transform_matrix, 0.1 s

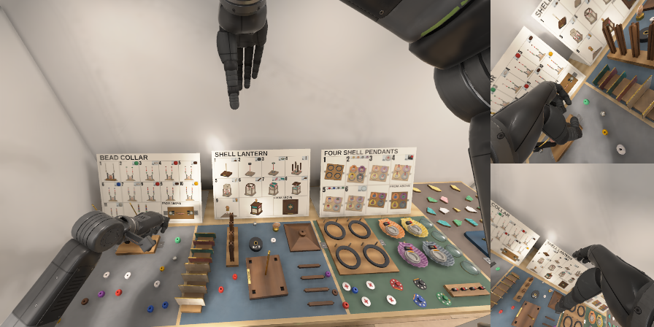R 437 -1 579, 0 0 -100, 100 0 0, 96, tips 15 -12 123, 21 106 124, 4 106 125, -13 107 122, -28 104 102. L 420 263 124, 1 5 -100, -93 36 1, 15, tips 17 -26 106, 17 -69 108, 6 -43 74, -10 -40 66, -21 -39 60. Base. Head -3 36. Camera 83 -3 675, 80 -4 -60, -5 -100 0
right matrix: 0.000 1.000 -0.003 0.437 1.000 0.000 -0.003 -0.001 -0.003 -0.003 -1.000 0.579; gripper: 0.096; thumb: 0.015 -0.012 0.123; index: 0.021 0.106 0.124; middle: 0.004 0.106 0.125; ring: -0.013 0.107 0.122; little: -0.028 0.104 0.102
left matrix: -0.359 -0.933 0.012 0.420 -0.932 0.359 0.049 0.263 -0.050 0.007 -0.999 0.124; gripper: 0.015; thumb: 0.017 -0.026 0.106; index: 0.017 -0.069 0.108; middle: 0.006 -0.043 0.074; ring: -0.010 -0.040 0.066; little: -0.021 -0.039 0.060
base: 0.000 0.000 0.000
head: -0.052 0.636

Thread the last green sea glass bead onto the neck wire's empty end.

right matrix: 0.000 1.000 -0.004 0.437 1.000 0.000 -0.003 0.000 -0.003 -0.004 -1.000 0.579
left matrix: -0.367 -0.930 0.010 0.444 -0.930 0.367 0.021 0.248 -0.024 -0.001 -1.000 0.080; thumb: 0.017 -0.025 0.107
